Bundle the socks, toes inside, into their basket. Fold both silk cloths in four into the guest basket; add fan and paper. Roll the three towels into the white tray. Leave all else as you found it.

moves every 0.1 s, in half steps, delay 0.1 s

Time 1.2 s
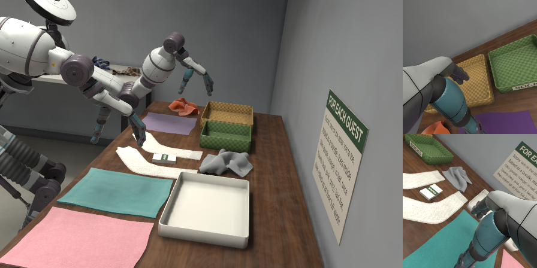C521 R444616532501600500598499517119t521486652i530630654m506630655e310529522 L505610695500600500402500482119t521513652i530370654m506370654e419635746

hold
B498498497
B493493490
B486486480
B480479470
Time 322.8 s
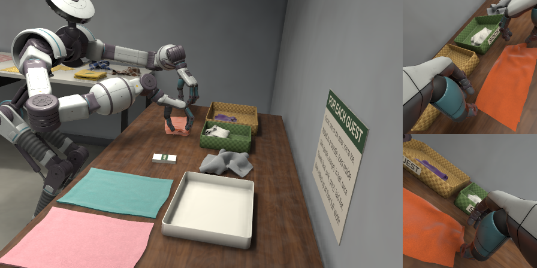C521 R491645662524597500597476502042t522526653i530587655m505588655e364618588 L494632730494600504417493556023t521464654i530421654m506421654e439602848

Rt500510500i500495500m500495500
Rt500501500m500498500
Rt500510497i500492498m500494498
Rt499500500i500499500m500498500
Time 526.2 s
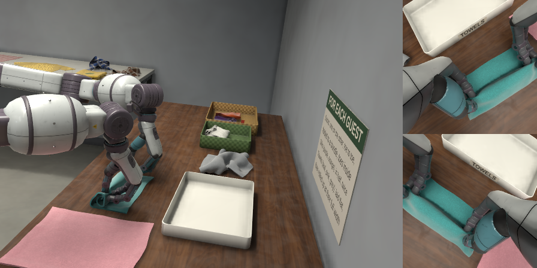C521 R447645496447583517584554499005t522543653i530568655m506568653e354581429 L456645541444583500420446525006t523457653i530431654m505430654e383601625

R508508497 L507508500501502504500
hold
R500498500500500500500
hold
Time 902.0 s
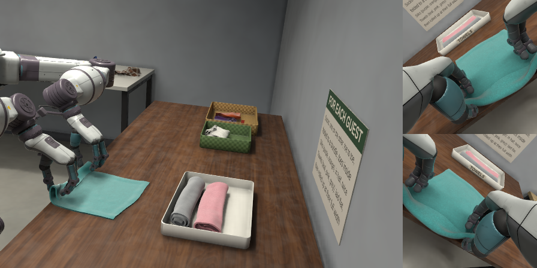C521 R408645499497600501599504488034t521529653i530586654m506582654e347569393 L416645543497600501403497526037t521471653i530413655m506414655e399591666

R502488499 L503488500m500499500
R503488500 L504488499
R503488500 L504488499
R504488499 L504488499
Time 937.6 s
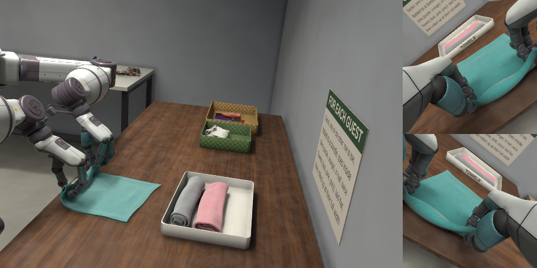C521 R418644495495600502599505488002t522547652i530570654m506569654e348569393 L427643539495600501404495527000t521457654i530437655m505437654e401590662

R520502493509508526500 L532502493501508527500
R520506493508508524500 L530504493499508526500i500511496
R516508495509506521500 L525510493501506524500
R514510495510504520500 L524514495501506522500
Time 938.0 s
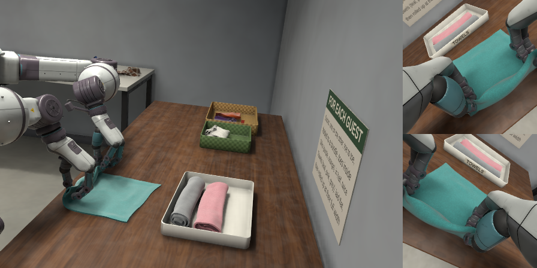C521 R421645494480598508597521484002t522547652i530570654m506569654e349569394 L432643538479598502408479532000t521457654i530437655m505438654e403589660

R514510495510504520500 L525516493501506522500t501481494
R512514493509506518500 L524520495500506520500
R512514496508504517500 L519524495502506519500
R508510497506502511500 L512518499501504512500
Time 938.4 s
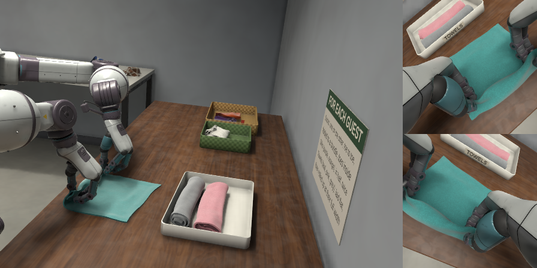C521 R423647494466593516591537483002t522547652i530570654m506569653e351572395 L436647537462593505414463536000t522457654i531437655m505438653e405592655

Re500494500 L504506499
hold
L497498500499500498500
hold
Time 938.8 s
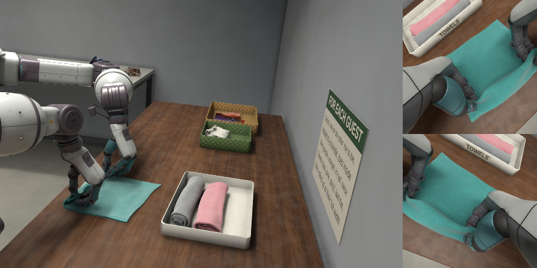C521 R423648493463591518590540484002t522547652i530570654m506568653e351571395 L437648537459591506416460537000t522457654i531437655m505438653e405592655

hold
hold
R500498500496500491500t500508498i499495499m500499500 L500498500498500491500t501484495i499508497m501501500
R500496500494502482500t500499500i500502500m500505501 L500496500497500482500t500494497i499497500m500492501e494492515
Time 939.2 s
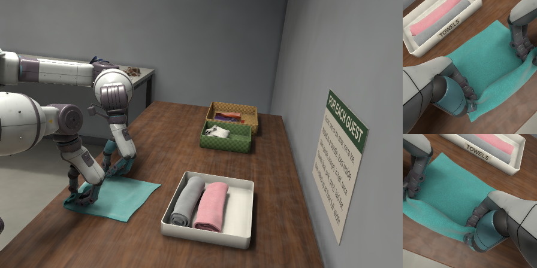C521 R424648493463591518590540483002t522547652i530570654m506568653e351571395 L437649537460591506416461537000t522457654i531437655m505438653e405593655

R498494501492502476500t499490501i500510501m500511501 L500494500496498475500t500505499i499485500m500486501
R500496500490502477500t499487501i500512501m500513501 L500494500496498475500t500510499i499483500m500487499
R504496499490500477500t499488500i500511500 L502498499495498476500t500512500i499480500m500485500
R507498500491500479500t500494500i500505500 L507500500496498478500t500507500i500491499m500491500
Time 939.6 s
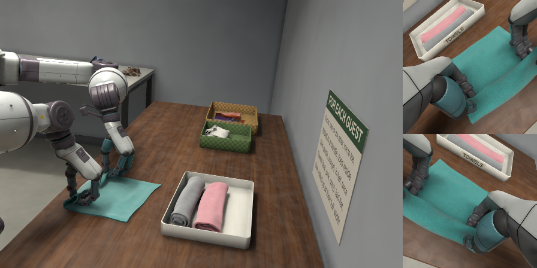C521 R424647493478597512595524480022t521537653i530579655m506580655e350571394 L438648536475597503410476537018t522462653i530423655m506425653e403592659

R507498500491500479500e499498498 L509498498496498478500
R509498498491500482500 L508496497496498478500e494498509
R509496498491500482500 L507498500497498480500i500501500e493498510
R510492500492500483500 L509492498498500481500
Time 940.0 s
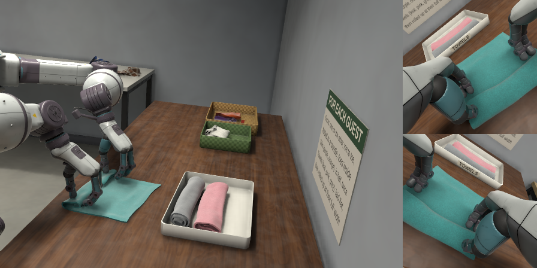C521 R426648492490599507597511479029t521533653i530583655m506582655e350570394 L440648536488599500407489536029t522467653i530417654m506417654e403593660

R507502500493500485500 L504502499498500484500
R512496499492500483500 L509498498497498482500
R517496499492498483500 L514498499498498481500
R520498500491498484500 L518498497499498483500
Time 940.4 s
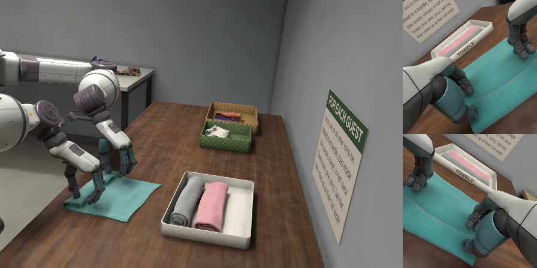C521 R429646492504600501598496479029t521533653i530583655m506582655e351570395 L442646536503600497407504535029t522467653i530418654m506417654e401594662

R516500498494500489500 L513498497499500488500
hold
hold
hold
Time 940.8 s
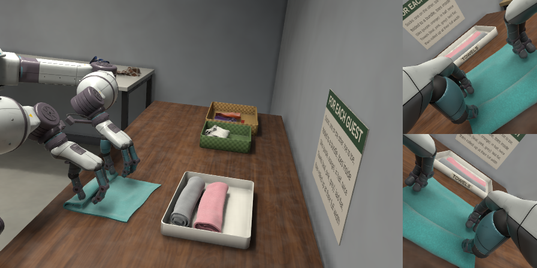C521 R432646492510599498597490480029t521533653i530583655m506582655e352571395 L445646535510599497407510535029t522467653i530418654m506417654e401594662

R500490500t500499500i500501500m500501499 L500490500i500499500
R500478500 L500480500
R500472500m500501500 L500472500
R498474501 L498474501e502480499
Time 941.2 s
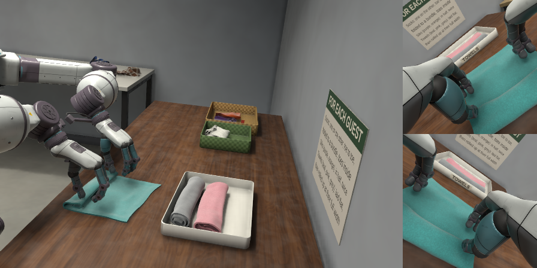C521 R432643492510599498597490480030t521533653i530583655m506583654e351570395 L445644535510599497407510535029t522467653i530417654m506417654e401593662

R490480503498498497500 L490480503499498496500
R478488504497498492500 L476488505498498491500
R469494506497498490500 L465496507498498491500t500501500
R466496506498498491500 L465496507498498491500
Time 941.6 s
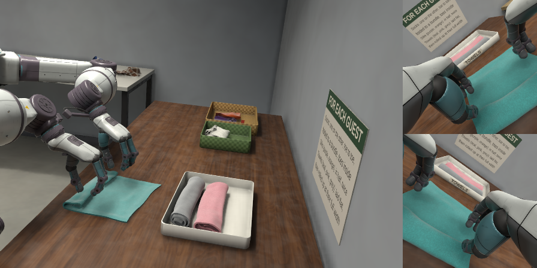C521 R430640492513599496597486481031t521533653i530583655m506584655e350569394 L442640536514599496407514534029t522467653i530417654m506417654e400592664

R466502506497498492500e492504493 L464504505498498491500
R465512507498498494500e495504496 L462512506500498493500e495508506
R463516508498498494500e498508497 L458516507498498494500e493508508
R465514507500500493500e495508494 L462512506498498494500
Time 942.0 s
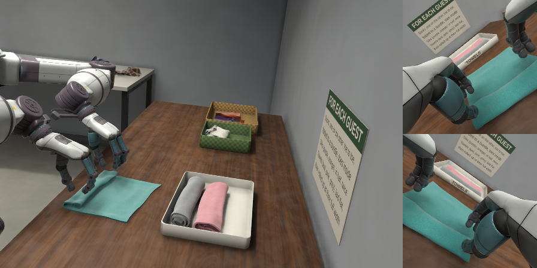C521 R423640494519598495597481483031t521533653i530583655m506583655e348571393 L435641537519598495408520533030t522468653i530417654m506417654e399594665

R475510504499500496500e498510497 L474510505
hold
hold
hold
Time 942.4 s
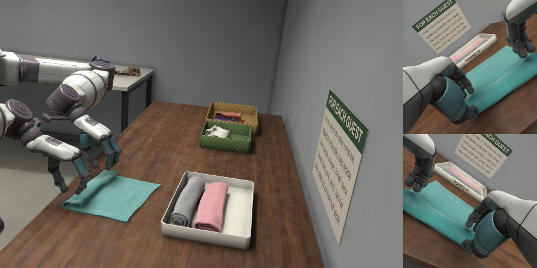C521 R419642494522597495596478483031t521533653i530583655m506583655e348572393 L430642538522597494408522532030t522468653i530417654m506417654e398595666

hold
hold
R497508500 L497508500
R496516501500498500500 L496516501
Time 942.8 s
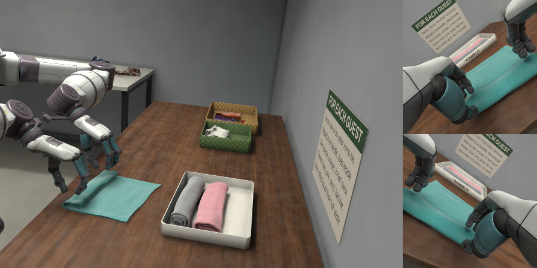C521 R419642494522597495596478483031t521533653i530583655m506583655e348572393 L430643538521598494408522532030t522468653i530417654m506417654e398595666

R496522501 L493522500502498499500
R496520501 L493520500
R496524501500498500500 L493524500
R497526500 L497526502
